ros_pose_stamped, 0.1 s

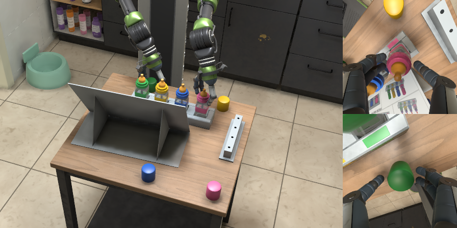R 417 6 36, 0 0 -100, -56 -83 0, 65, tips 0 -42 145, 12 41 147, -12 41 147. L 584 232 127, -2 -2 -100, 85 52 -3, 56, tips 0 37 145, 12 -35 146, -12 -36 147. Base. Camera 1981 179 1299, -74 -4 -68, -9 99 4
right_pose: {position: {x: 0.4174, y: 0.0058, z: 0.0362}, orientation: {x: 0.956, y: -0.292, z: 0.001, w: 0.001}}
right_gripper: {position: 0.0652}
right_thumb: {thumb_x: 0.0000, thumb_y: -0.0416, thumb_z: 0.1451}
right_index: {index_x: 0.0115, index_y: 0.0407, index_z: 0.1468}
right_middle: {middle_x: -0.0115, middle_y: 0.0405, middle_z: 0.1465}
left_pose: {position: {x: 0.5836, y: 0.2317, z: 0.1273}, orientation: {x: -0.488, y: -0.873, z: 0.015, w: 0.006}}
left_gripper: {position: 0.0561}
left_thumb: {thumb_x: 0.0000, thumb_y: 0.0373, thumb_z: 0.1454}
left_index: {index_x: 0.0115, index_y: -0.0354, index_z: 0.1460}
left_middle: {middle_x: -0.0115, middle_y: -0.0364, middle_z: 0.1466}
base: {forward: 0.0000, left: 0.0000, turn_left: 0.000}

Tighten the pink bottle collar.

right_pose: {position: {x: 0.4175, y: 0.0057, z: 0.0361}, orientation: {x: 0.956, y: -0.292, z: 0.000, w: 0.001}}
right_thumb: {thumb_x: 0.0000, thumb_y: -0.0419, thumb_z: 0.1452}
right_index: {index_x: 0.0115, index_y: 0.0410, index_z: 0.1469}
right_middle: {middle_x: -0.0115, middle_y: 0.0408, middle_z: 0.1466}
left_pose: {position: {x: 0.5847, y: 0.2319, z: 0.1265}, orientation: {x: -0.216, y: -0.976, z: 0.013, w: 0.004}}
left_gripper: {position: 0.0567}
left_thumb: {thumb_x: 0.0000, thumb_y: 0.0371, thumb_z: 0.1457}
left_index: {index_x: 0.0115, index_y: -0.0364, index_z: 0.1470}
left_middle: {middle_x: -0.0115, middle_y: -0.0370, middle_z: 0.1467}
